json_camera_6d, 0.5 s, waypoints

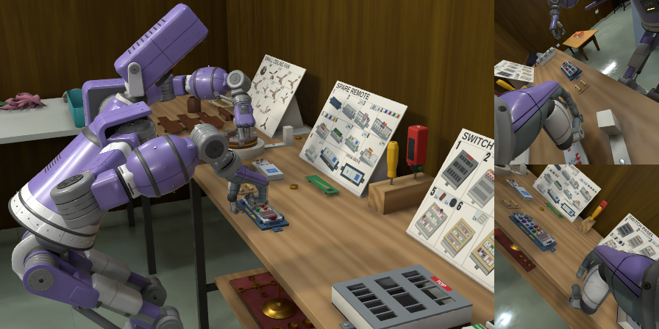R 3 113 1377, 3 94 33, 83 -21 51, 7, tips 18 31 107, 18 63 108, 6 43 74, -10 40 66. L -16 -63 1986, 3 94 33, -19 -32 93, 0, tips 18 -35 106, 20 -54 108, 7 -45 63, -10 -43 56. Base. Camera 696, -3 -94 -34
{"right": {"position": [0.003, 0.113, 1.377], "rotation": [-0.554, -0.261, 0.791, 0.832, -0.206, 0.515], "gripper": 0.007, "thumb": [0.018, 0.031, 0.107], "index": [0.018, 0.063, 0.108], "middle": [0.006, 0.043, 0.074], "ring": [-0.010, 0.040, 0.066]}, "left": {"position": [-0.016, -0.063, 1.986], "rotation": [-0.982, 0.093, -0.166, -0.188, -0.323, 0.927], "gripper": 0.000, "thumb": [0.018, -0.035, 0.106], "index": [0.020, -0.054, 0.108], "middle": [0.007, -0.045, 0.063], "ring": [-0.010, -0.043, 0.056]}, "base": [0.000, 0.000, 0.000]}

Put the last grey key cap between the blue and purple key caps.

{"right": {"position": [0.003, 0.113, 1.377], "rotation": [-0.554, -0.260, 0.791, 0.832, -0.206, 0.515], "gripper": 0.007, "thumb": [0.018, 0.030, 0.107], "index": [0.019, 0.062, 0.108], "middle": [0.006, 0.044, 0.074], "ring": [-0.010, 0.040, 0.066]}, "left": {"position": [-0.017, -0.079, 1.980], "rotation": [-0.982, 0.090, -0.167, -0.187, -0.323, 0.928], "gripper": 0.000, "thumb": [0.018, -0.043, 0.103], "index": [0.020, -0.047, 0.104], "middle": [0.007, -0.044, 0.063], "ring": [-0.010, -0.043, 0.056]}, "base": [0.000, 0.000, 0.000]}
